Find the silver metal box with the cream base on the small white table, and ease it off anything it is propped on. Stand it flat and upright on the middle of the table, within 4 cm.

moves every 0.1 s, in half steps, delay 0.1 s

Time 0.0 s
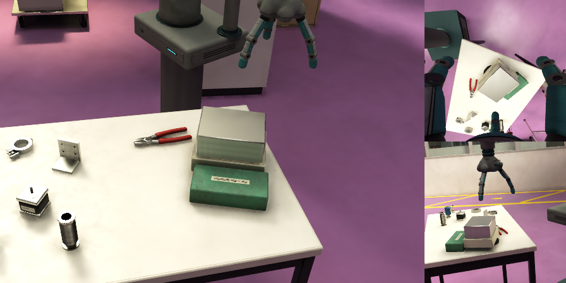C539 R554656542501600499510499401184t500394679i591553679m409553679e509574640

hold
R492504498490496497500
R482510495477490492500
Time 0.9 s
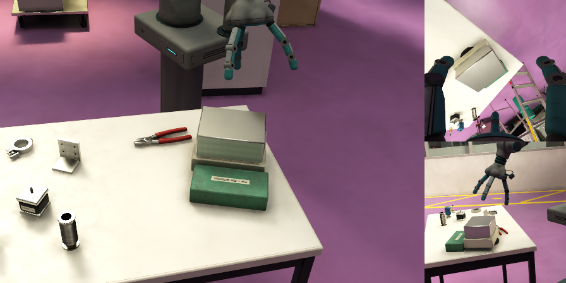C539 R535668534518587455540452422184t500394679i591553679m409553679e493567661

R425550471483460516500
R436546472492462514500
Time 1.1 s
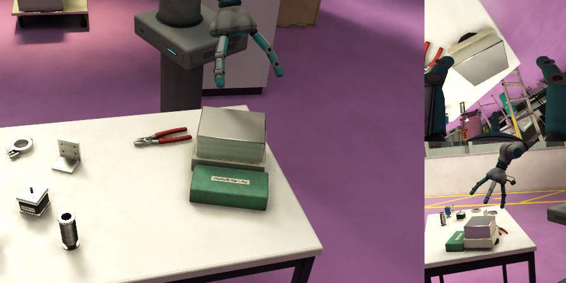C539 R527673531521585452555449434184t500394679i591553679m409553679e492567659

R450540475499466511500
R460534478502466508500
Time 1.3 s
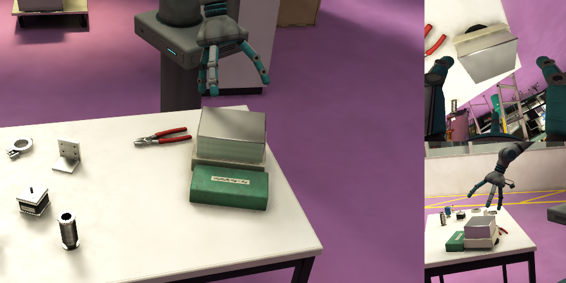C539 R521678528524586454565451442184t500394679i591553679m409553679e492569655

R460534481502466508500
R462536482506462506500
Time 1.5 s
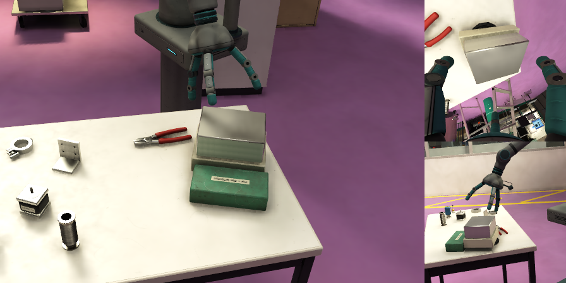C539 R517682526527587458574454451184t500394679i591553679m409553679e492570649

R468540483512456499500
R474540481515452494500
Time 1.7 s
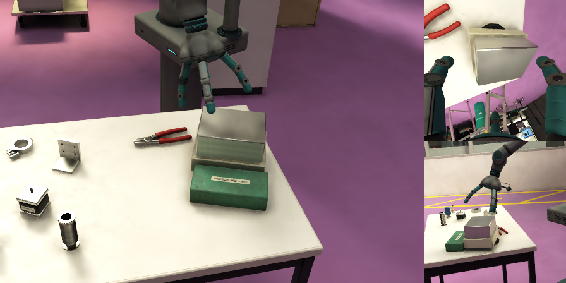C539 R514686524533589467581456462184t500394679i591553679m409553679e491573641

R482536483515450492500
R490534490515454490500
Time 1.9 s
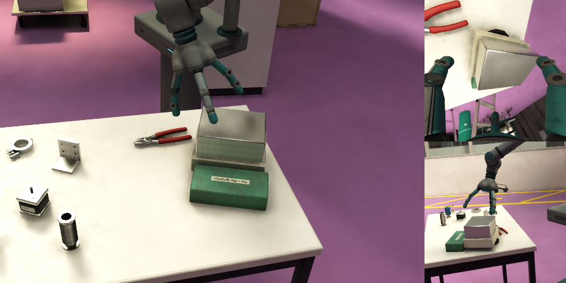C539 R512690523541589480586455476184t500394679i591553679m409553679e489578631

R497528494510464490500
R500518496507474490500
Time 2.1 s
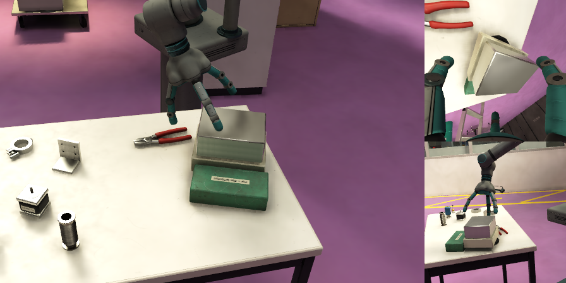C539 R512694522546588490587453487184t500394679i591553679m409553679e488583624

R501508498506486494500
R500504500
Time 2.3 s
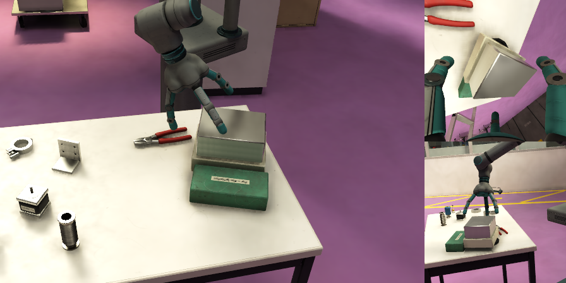C539 R512695522549587495587451491184t500394679i591553679m409553679e487585620

R500500500500500500500
hold
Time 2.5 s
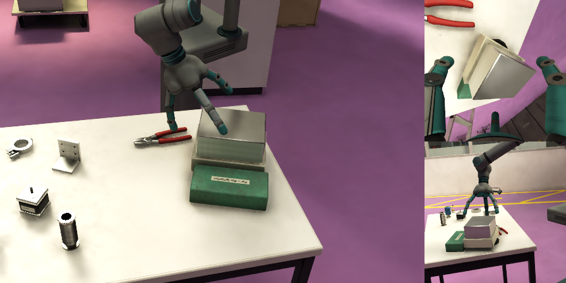C539 R512695522549587495587451491184t500394679i591553679m409553679e487586620

R500502500
R505518498
R511536497500498500500
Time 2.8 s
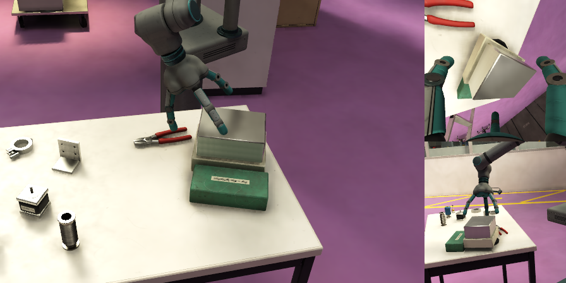C539 R512695522549587495587451491184t500394679i591553679m409553679e488586619

R514544496
R516544495
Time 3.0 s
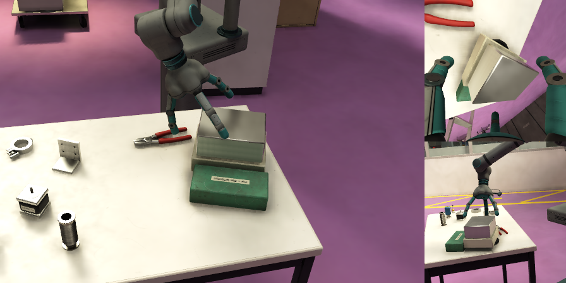C539 R513700522549587496587451492184t500394679i591553679m409553679e488588617

R517538498
R516532500
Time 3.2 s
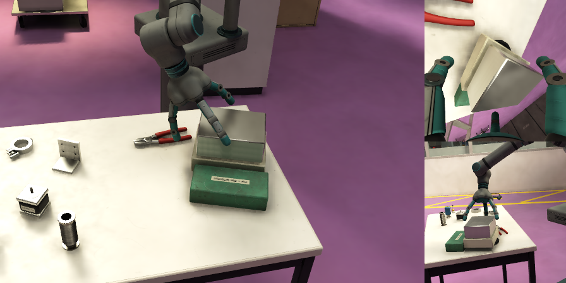C539 R515705521549587496587451492184t500394679i591553679m409553679e489590615

R514524499
R510518499
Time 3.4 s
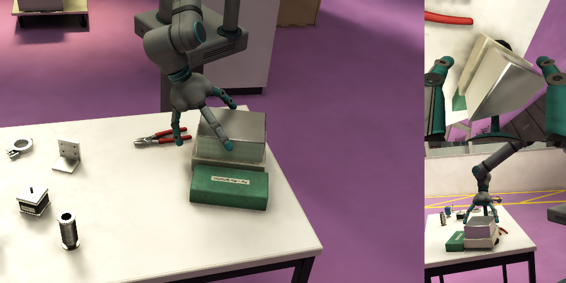C539 R517708521549587496587451492184t500394679i591553679m409553679e490592614

R504510500
hold
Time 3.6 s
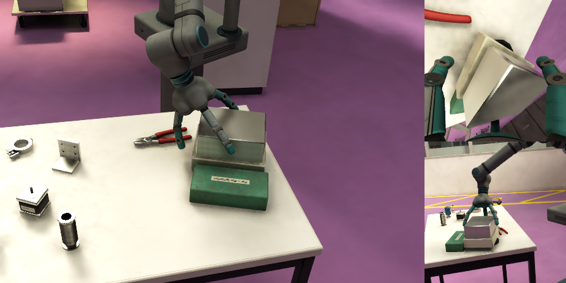C539 R518710521549587496587451492184t500394679i591553679m409553679e490592614

hold
Rt500506500i495497500m505497500
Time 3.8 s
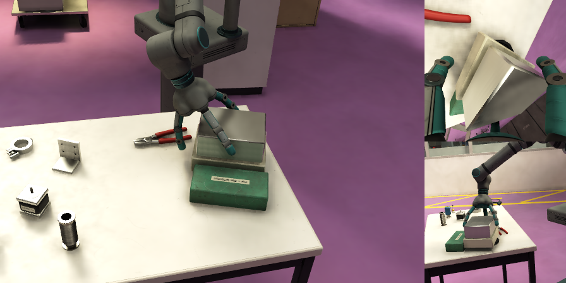C539 R518710521549587496587451492184t500395679i591553679m409553679e490592614

Rt500512500i490494500m510494500
Rt500511500i490494500m510494500
Rt500509499i491495499m509495499
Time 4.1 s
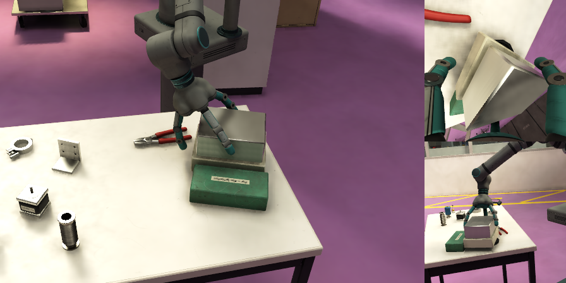C539 R518710521549587496587451492173t500403679i583548679m417548679e490592614

Rt500506500i491495500m509495500
Rt500505500i490494500m499501500
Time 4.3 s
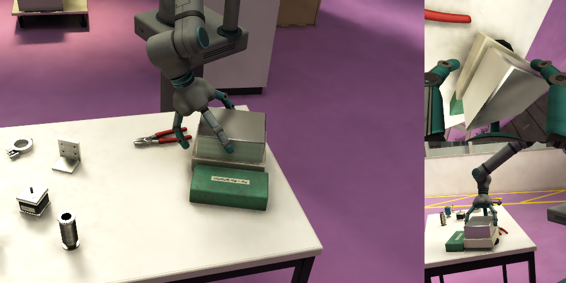C539 R518710521549587496587451492162t500409679i578545679m420546679e490592614

Rt500506500i501500500
Rt500507500
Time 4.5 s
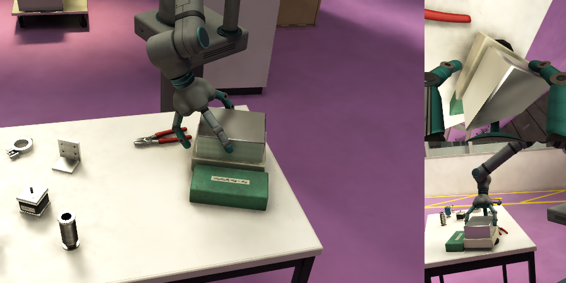C539 R518710521549587496587451492159t500412679i576543679m419546679e490592614

Rt500508500
Rt500500501i498499500m502499500
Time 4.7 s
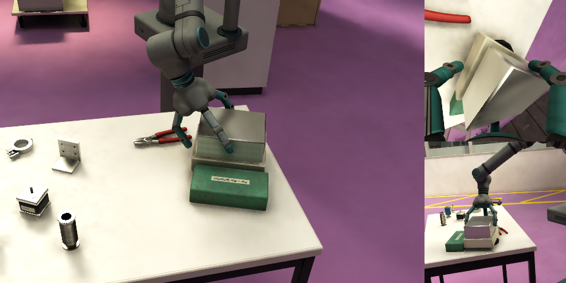C539 R518710521549587496587451492158t500417679i578544679m419547679e490592614

Rt500501501i487493502m512493502
Rt500498500i496498500m504498500
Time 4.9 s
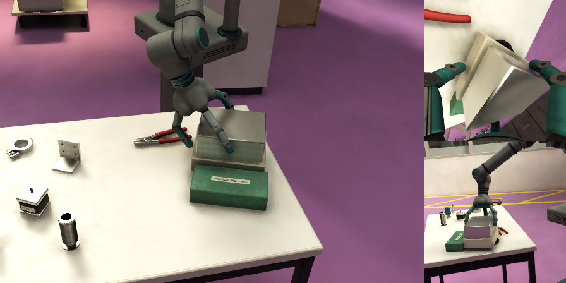C539 R518710521549587496587451492154t500418680i576543679m421545679e490592614

Ri494497501m506497501
Rt500511501i478489502m521488503
Rt500524500i462480499m537479501
